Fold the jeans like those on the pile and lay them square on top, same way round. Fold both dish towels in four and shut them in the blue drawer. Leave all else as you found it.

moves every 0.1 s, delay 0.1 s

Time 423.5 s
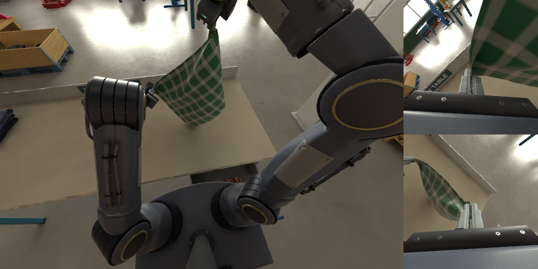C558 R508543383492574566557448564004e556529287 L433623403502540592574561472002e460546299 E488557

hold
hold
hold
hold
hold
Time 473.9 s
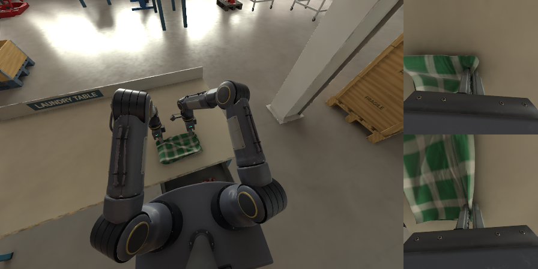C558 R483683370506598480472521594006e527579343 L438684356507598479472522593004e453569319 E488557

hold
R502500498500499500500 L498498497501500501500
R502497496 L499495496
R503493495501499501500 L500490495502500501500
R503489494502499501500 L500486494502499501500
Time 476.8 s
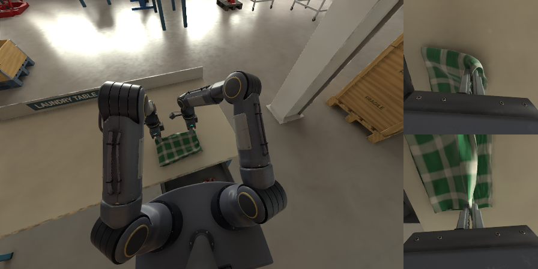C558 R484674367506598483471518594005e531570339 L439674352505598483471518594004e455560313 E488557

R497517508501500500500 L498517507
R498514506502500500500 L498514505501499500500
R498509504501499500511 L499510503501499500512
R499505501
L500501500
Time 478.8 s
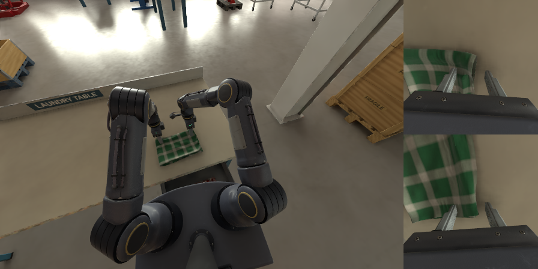C558 R482681375503599488471512595058e528576341 L436681361503599489471512595058e453565317 E488557

hold
hold
L500499499
R500500498 L500500498
R501502495 L501502494
R502504491 L503504489
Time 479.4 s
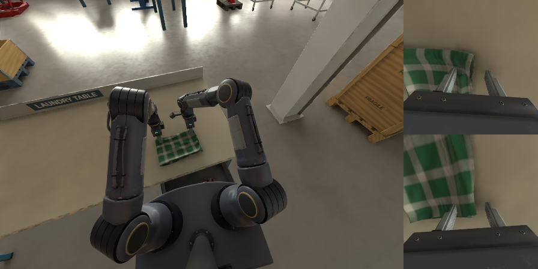C558 R482681375503599489471511595058e528576341 L436681361503599489471512595058e453565317 E488557

R502504492 L503504491
R501504496 L502504495
R501503499 L500503498
R501503499 L500503499
R500502499 L500502499
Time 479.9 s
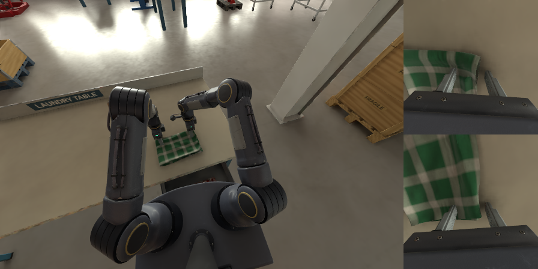C558 R482683373503599489471511595058e528576341 L437683358503599489471512595058e454566317 E488557

R500503499 L500502499
R500503499 L500502499
R501503498500500500490 L501503498500500500490
R501503497 L501502498
R501502496499500499485 L501501496499500500486
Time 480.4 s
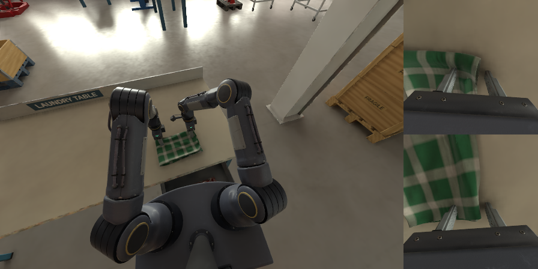C558 R482684373503599490471510595057e528576342 L437684358503599489471511595058e453566317 E488557

R502501494498500499500 L502501495
R502501493497500499493 L502501494498500499482
R502502493 L502501494497500499500
R501502494497500499495 L501501495497500499494
R502502493497499499500 L502501494497500499500
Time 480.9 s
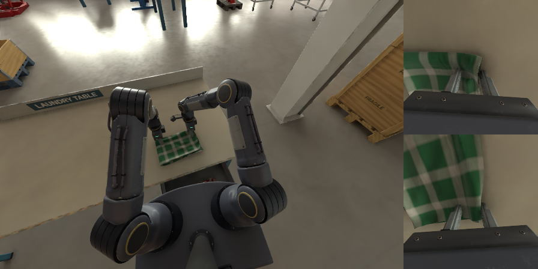C558 R483684372504599488472512595034e528576341 L438685357504599487471513595034e454566317 E488557

R502502493496499499494 L502501494497500499494
R502501492496500499500 L502502493496500499500
R502501494496500499494 L502502494496500499494
R502502494496500499500 L502502493496500499500
R502502495496500499495 L502501493495500499494
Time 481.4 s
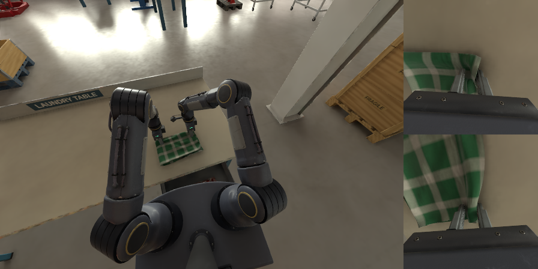C558 R483684370505599484472517594023e528577342 L438685356505599484471517594024e453567318 E488557

R502502494495500498500 L502501493494500498500
R502501494495500498493 L501501494495500498495
R502502493494500498500 L501502494494500498500
R501502495494500498493 L501502494494500498493
R501502495494500498493 L501502494494500499493
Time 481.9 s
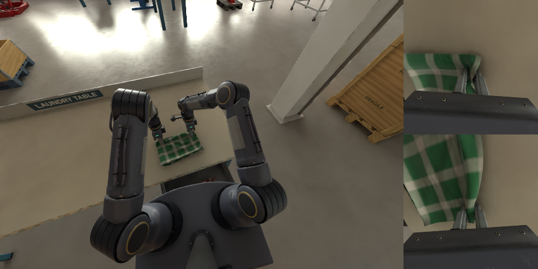C558 R483684369508597476472525593012e527581343 L438684354507597475472526592010e452570319 E488557

R502502496497500499495 L501502495497501499495
R502502496499500500495 L501502497499500500495
R502502497500500500495 L500502498500500500500
R501502499
hold
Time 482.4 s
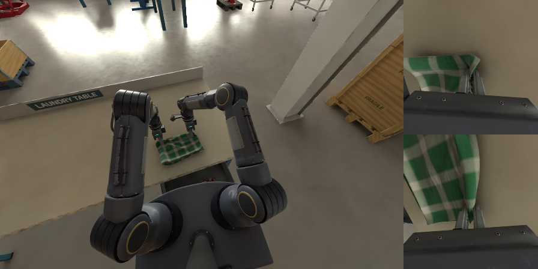C558 R484684368509596472473529592009e527582344 L439684353508595471473530591006e452570320 E488557

L499502499
hold
hold
L499502500
hold
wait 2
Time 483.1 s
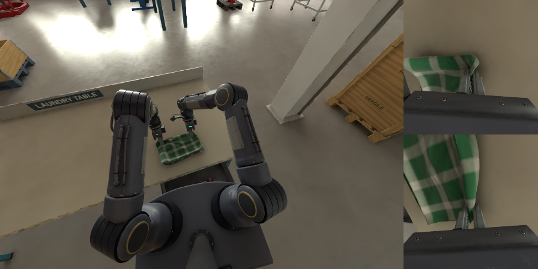C558 R484684368509596472473530592009e527582344 L439684353509595471473530591005e452570320 E488557

R501498498501499501500 L500499499
R502494496 L500495497502499501500
R502490495502498501500 L500490496503498501500
R502486494503498501500 L501486495504498501500
R502483493503499501500 L502484494504499501500
R503484493503500501500 L502484494503500501500
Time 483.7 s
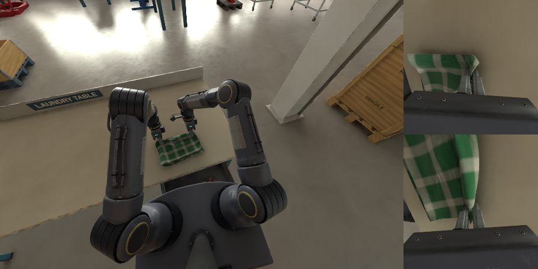C558 R484679366508597475470526592008e529575341 L439680351508597475470526592004e453564315 E488557

R502485493 L502484494503500501500
R502485493502501501500 L502485494503501501500
R503484492503501501500 L503485493502501501500
R504484492503501501500 L503485493502501501500
R503485492503501501500 L503484493503501501500
